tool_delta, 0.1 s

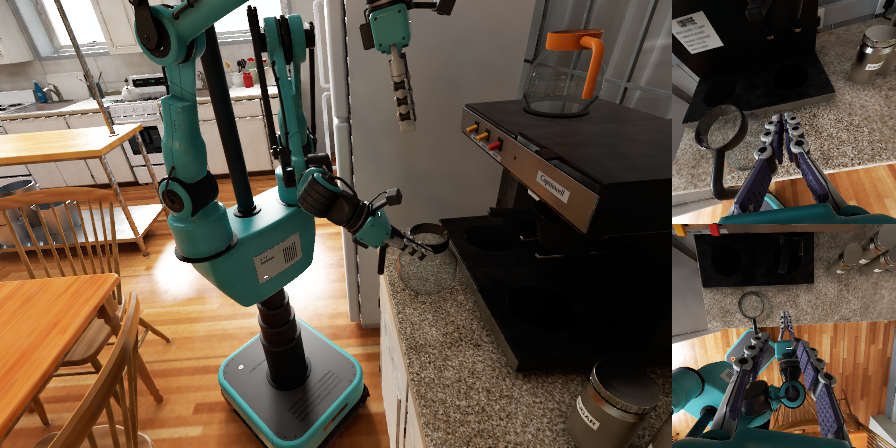R 110 160 596, 20 98 -5, -22 0 -98, 44. L 152 442 577, 80 60 3, 4 0 -100, 3. Camera 643, -4 52 85, 100 7 0

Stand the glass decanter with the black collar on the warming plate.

R499499499500500500500 L481456465501501499534
